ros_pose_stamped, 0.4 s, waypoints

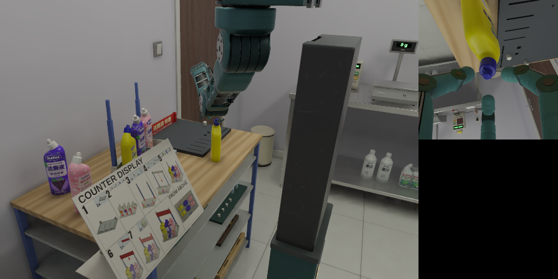R 390 -517 236, 14 -59 -80, 80 -40 44, 39, tips 0 -29 152, 24 14 153, -24 14 152. Base. Camera -188 693 718, 41 -82 -41, -89 -46 2
pose: {position: {x: 0.3899, y: -0.5168, z: 0.2364}, orientation: {x: 0.833, y: 0.452, z: -0.080, w: 0.308}}
gripper: {position: 0.0395}
thumb: {thumb_x: 0.0000, thumb_y: -0.0285, thumb_z: 0.1524}
index: {index_x: 0.0238, index_y: 0.0138, index_z: 0.1527}
middle: {middle_x: -0.0243, middle_y: 0.0140, middle_z: 0.1524}
base: {forward: 0.0000, left: 0.0000, turn_left: 0.000}

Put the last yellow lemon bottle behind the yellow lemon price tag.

pose: {position: {x: 0.3964, y: -0.5442, z: 0.1973}, orientation: {x: 0.841, y: 0.452, z: -0.077, w: 0.286}}
gripper: {position: 0.0399}
thumb: {thumb_x: 0.0000, thumb_y: -0.0281, thumb_z: 0.1529}
index: {index_x: 0.0242, index_y: 0.0138, index_z: 0.1528}
middle: {middle_x: -0.0247, middle_y: 0.0141, middle_z: 0.1525}
base: {forward: -0.0001, left: 0.0000, turn_left: 0.000}
